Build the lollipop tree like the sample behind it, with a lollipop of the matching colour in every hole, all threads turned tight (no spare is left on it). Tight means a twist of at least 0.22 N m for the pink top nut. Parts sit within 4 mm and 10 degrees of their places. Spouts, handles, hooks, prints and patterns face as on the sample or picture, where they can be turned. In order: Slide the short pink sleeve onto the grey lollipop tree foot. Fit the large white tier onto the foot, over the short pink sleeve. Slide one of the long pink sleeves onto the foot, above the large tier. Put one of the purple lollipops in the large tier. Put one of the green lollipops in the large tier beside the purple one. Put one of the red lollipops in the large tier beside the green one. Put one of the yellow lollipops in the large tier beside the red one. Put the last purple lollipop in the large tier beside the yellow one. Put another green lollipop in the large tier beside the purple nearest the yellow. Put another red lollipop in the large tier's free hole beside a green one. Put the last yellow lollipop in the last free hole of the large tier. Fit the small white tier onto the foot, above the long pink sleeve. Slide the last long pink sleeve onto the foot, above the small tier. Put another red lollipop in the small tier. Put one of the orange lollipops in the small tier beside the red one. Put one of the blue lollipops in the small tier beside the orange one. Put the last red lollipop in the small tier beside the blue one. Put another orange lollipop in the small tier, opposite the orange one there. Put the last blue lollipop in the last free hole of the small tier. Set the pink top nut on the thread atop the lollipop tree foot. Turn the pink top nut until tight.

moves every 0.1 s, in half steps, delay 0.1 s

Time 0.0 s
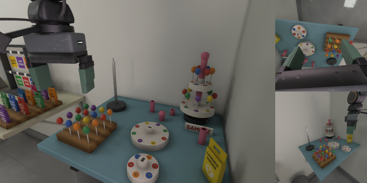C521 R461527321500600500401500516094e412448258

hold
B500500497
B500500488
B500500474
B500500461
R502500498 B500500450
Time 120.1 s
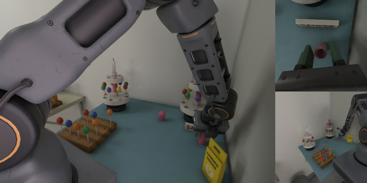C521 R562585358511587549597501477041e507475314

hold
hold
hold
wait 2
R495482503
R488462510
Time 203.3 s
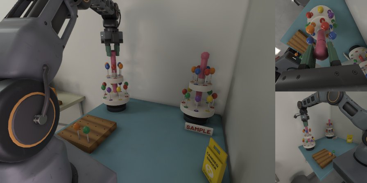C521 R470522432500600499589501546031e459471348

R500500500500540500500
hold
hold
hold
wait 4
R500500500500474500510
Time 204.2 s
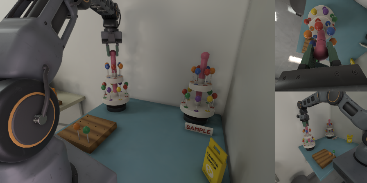C521 R470522432500600499599500515031e459471348

R500500500500444500500
R498500500500418500500
R498500500500400500500
R500500500500392500500
R502500500500392500500
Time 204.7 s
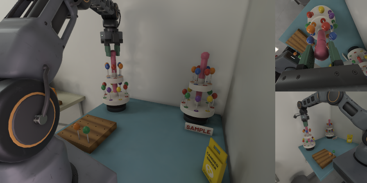C521 R469522432500600499576501565041e458471348

R500500500500392500500
R500500500500392500500
R500500500500392500500
R500500500500392500500
R500500500500392500500
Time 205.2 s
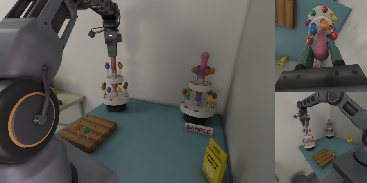C521 R469522432500600499485501599041e458471348

R500500500500392500500
R500500498500392500500
R500500498500390500500
R500500500500390500500
R500500500500392500500
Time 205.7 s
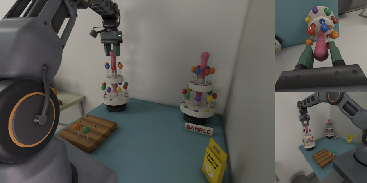C521 R469522432500600500408500539041e458470348

R500500500500392500500
R500498500500392500500
R502500500500392500500
R502500500500392500500
R500500500500392500500
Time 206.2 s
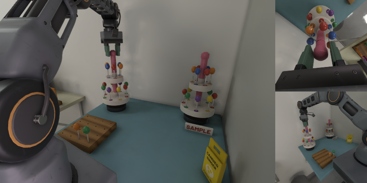C521 R469522432499600500418499443041e459471348

R500500500500392500500
R500500500500392498500
R500500500500392498500
R498500500500392500500
R500500500500392500500
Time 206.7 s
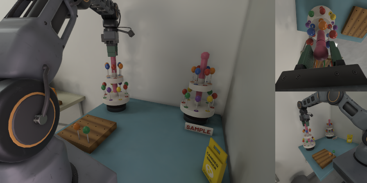C521 R470522432500600500505500400041e458471348

R502500500500392500500
R500500500500394500479
R500500500500410500500
R500500500500430500500
R500498498500460500500
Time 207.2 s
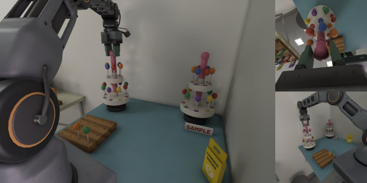C521 R469522432500600499585500447040e458471348

hold
hold
hold
hold
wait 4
R498498500500526500500
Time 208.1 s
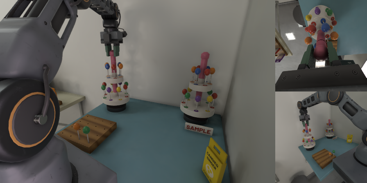C521 R470522432500600499593500462031e458471348

R498498500500556500500
R500498500500582500500
R500498500500600500500
R500498498500606500500
R500498498500608500500
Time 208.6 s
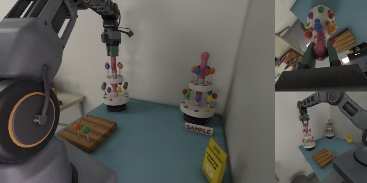C521 R469522432500600499549499413031e458471348

R500498498500608500500
R500498498500608500500
R500498498500608500500
R500498498500610500500
R500498498500610500500
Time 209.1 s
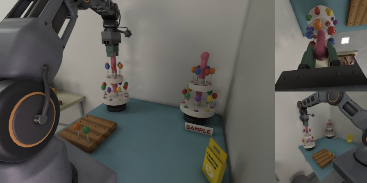C521 R469522432500600499453499412031e458471348

R500498498500608500500
R499498496500608500500
R499498496500608500500
R498498498500608500500
R500498498500608500500
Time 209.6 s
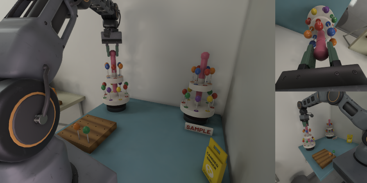C521 R469522432500600500400500493031e458471348

R500498498500608500500
R498498498500608500500
R498498498500608500500
R498498498500608500500
R498498498500608500500
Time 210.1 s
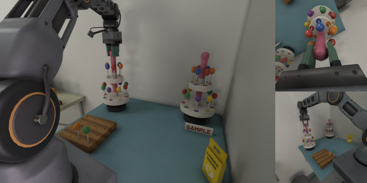C521 R470522432500600500441500581031e459471348

R498498498500608500500
R498498498500610500500
R498498498500610500500
R496498497500608500500
R496498497500608500500
